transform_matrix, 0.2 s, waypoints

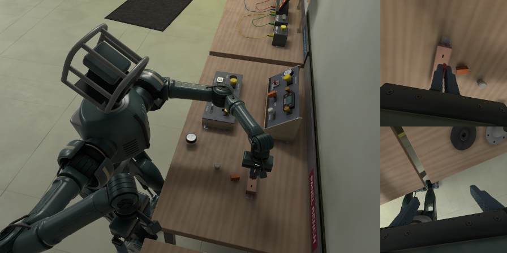R 328 -349 324, 1 0 -100, 0 -100 0, 110. L 568 115 96, 0 0 -100, -98 -18 0, 6. Base. Camera 595 -598 1107, -27 62 -73, 92 40 0
right matrix: 1.000 0.000 0.007 0.328 0.000 -1.000 -0.002 -0.349 0.007 0.002 -1.000 0.324; gripper: 0.110
left matrix: 0.176 -0.984 0.001 0.568 -0.984 -0.176 0.001 0.115 -0.001 -0.001 -1.000 0.096; gripper: 0.006
base: 0.000 0.000 0.000

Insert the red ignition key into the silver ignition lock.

right matrix: 1.000 0.000 0.007 0.328 0.000 -1.000 -0.003 -0.348 0.007 0.003 -1.000 0.324
left matrix: 0.177 -0.984 -0.003 0.544 -0.984 -0.177 0.001 0.157 -0.002 0.002 -1.000 0.111; gripper: 0.000
